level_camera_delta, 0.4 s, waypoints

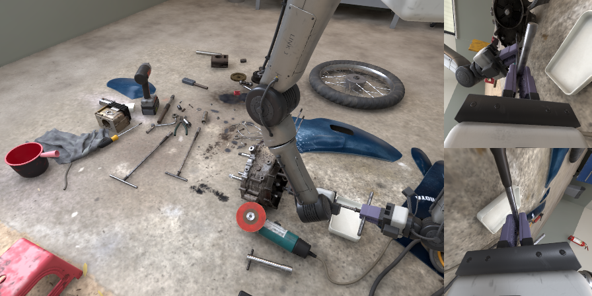R 356 714 511, 59 60 55, 19 -76 62, 9. L 444 691 458, -79 26 55, 33 94 3, 10. Base. Camera 839, 0 68 74, 100 0 0

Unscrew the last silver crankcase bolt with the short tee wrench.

R500500501500500500491 L499500500546486468520 B500499500
